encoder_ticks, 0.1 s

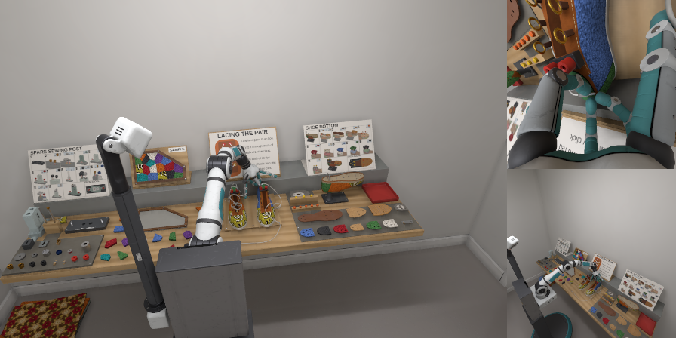R joints 13 55 61 -29 63 -15, 729 -270 117, -3 -44 -90, 97 22 -14, 12, tips 0 -14 133, 106 -35 135, 9 11 132, -9 12 133, -104 -34 137. Torso joints 693. Base. Camera -838 -131 1203, 85 -6 -53, -10 -99 -5
2199,2671,2737,1713,2768,1882,12,0,-14,133,106,-35,135,9,11,132,-9,12,133,-104,-34,137,693,0,0,2048

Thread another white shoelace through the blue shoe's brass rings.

2197,2661,2740,1719,2772,1880,13,0,-14,133,112,-36,130,10,10,132,-8,11,133,-112,-36,130,693,0,0,2048
